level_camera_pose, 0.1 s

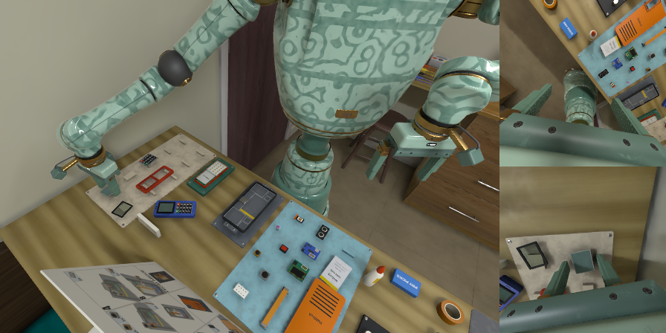R -380 638 489, 1 100 0, -88 1 47, 51. L 352 397 377, 0 100 0, -100 0 -3, 110. Base. Camera 1483, 5 72 69, 100 -7 0
R405660372501600500412501547051 L588599344500600500400500497110 B500500500

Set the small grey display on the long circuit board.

R405659372501600500412501547034
